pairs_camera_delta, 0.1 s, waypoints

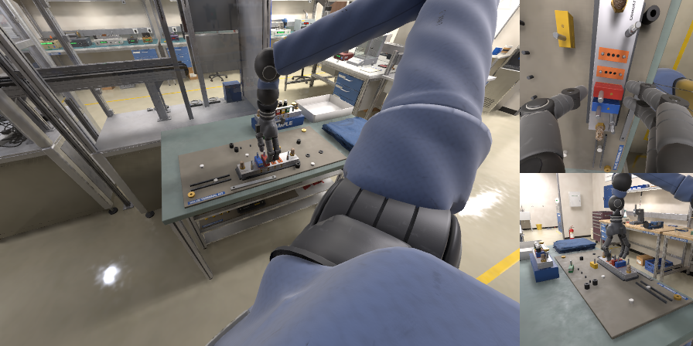R 29 -89 803, 0 72 70, 44 62 -64, 63, tips 0 -44 176, 15 42 178, -15 42 178. Base. Head -48 44. Camera 586, 0 -72 -70

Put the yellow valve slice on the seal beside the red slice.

position x=+17 y=-34 z=+17 rotation rx=-0.2 ry=-18.7 rz=-18.7 grip=-1 thumb thumb_x=+0 thumb_y=+0 thumb_z=+0 index index_x=+0 index_y=+0 index_z=+0 middle middle_x=+0 middle_y=+1 middle_z=+0 | base forward=+0 left=+0 turn_left=+0.0 | head pan=+0.8 tilt=+0.0
